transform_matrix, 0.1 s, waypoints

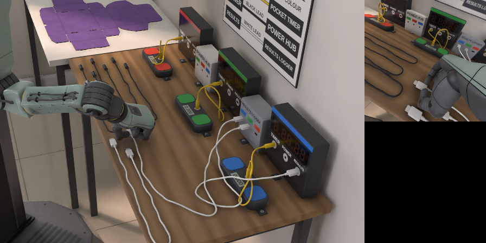R 376 147 793, -23 18 -96, 60 80 0, 4, tips 22 39 128, 24 70 131, 8 53 77, -13 50 68. Base. Camera 1005 -902 1702, -34 75 -57, 90 43 4
matrix: -0.761 0.605 -0.234 0.376 0.578 0.797 0.178 0.147 0.294 0.000 -0.956 0.793; gripper: 0.004; thumb: 0.022 0.039 0.128; index: 0.024 0.070 0.131; middle: 0.008 0.053 0.077; ring: -0.013 0.050 0.068
base: 0.000 0.000 0.000

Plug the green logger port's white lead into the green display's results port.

matrix: -0.755 0.614 -0.231 0.378 0.586 0.789 0.183 0.149 0.295 0.003 -0.955 0.807; gripper: 0.000; thumb: 0.023 0.043 0.127; index: 0.025 0.066 0.128; middle: 0.008 0.054 0.075; ring: -0.013 0.052 0.067
base: 0.000 0.000 0.001
